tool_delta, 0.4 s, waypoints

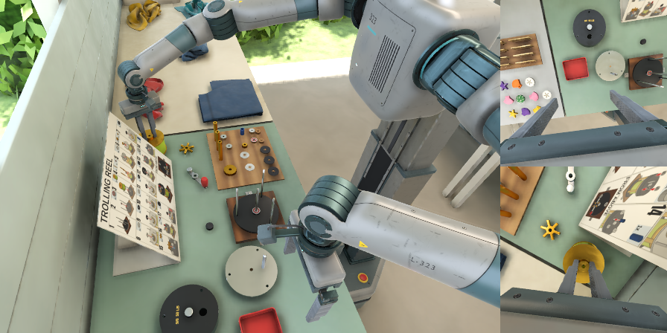R -357 799 867, 0 100 0, -81 0 -59, 26. L 121 608 242, 0 100 0, -23 0 97, 128. Base. Camera 874, 2 74 67, 100 -3 0

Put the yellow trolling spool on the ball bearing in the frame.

R508492341500500500474 L500500500 B500500500
